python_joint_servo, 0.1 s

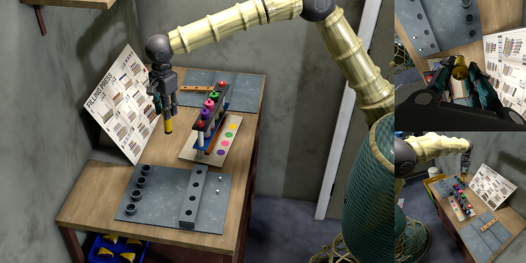R joints 147 5 27 78 -19 -75 -35, 812 -58 253, 0 0 -100, 87 -49 0, 31. Torso joints 477. Camera 405 997 1140, 21 -72 -66, -97 -25 -3
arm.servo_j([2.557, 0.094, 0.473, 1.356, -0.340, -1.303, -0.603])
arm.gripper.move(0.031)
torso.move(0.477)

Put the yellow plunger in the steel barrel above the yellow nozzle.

arm.servo_j([2.617, 0.158, 0.453, 1.418, -0.352, -1.319, -0.637])
arm.gripper.move(0.025)
